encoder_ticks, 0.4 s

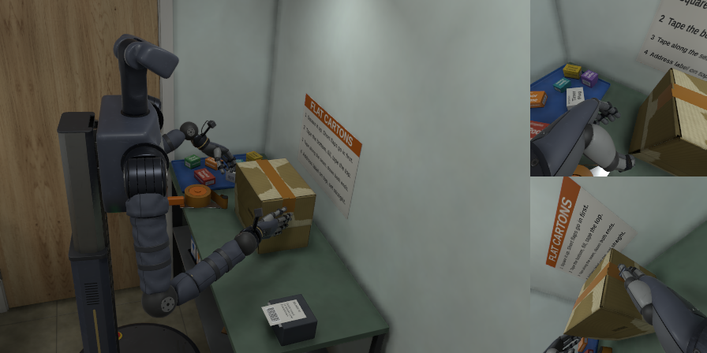R joints 1 22 -28 111 68 -30 53, 453 20 200, -3 100 -3, 97 2 -25, 29, tips 56 104 74, 27 143 97, 5 151 105, -18 145 98, -40 125 83. L joints -23 19 36 126 50 -71 48, 398 373 165, 36 -64 -68, -72 -65 23, 71, tips 15 -4 125, 21 -90 126, 4 -90 125, -13 -91 121, -28 -92 108. Torso joints 769. Base. Camera 71 -1348 1153, 23 83 -50, 97 -22 8
2055,2298,1733,3311,2824,1706,2646,29,56,104,74,27,143,97,5,151,105,-18,145,98,-40,125,83,1791,2267,2457,3485,2620,1243,2590,71,15,-4,125,21,-90,126,4,-90,125,-13,-91,121,-28,-92,108,769,0,0,2048

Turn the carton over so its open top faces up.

2053,2299,1734,3313,2825,1707,2645,29,57,104,74,27,143,97,5,155,101,-18,144,98,-40,125,83,1786,2239,2493,3382,2876,1305,2426,72,14,-4,124,21,-90,126,4,-90,125,-13,-91,121,-28,-92,109,769,0,0,2048
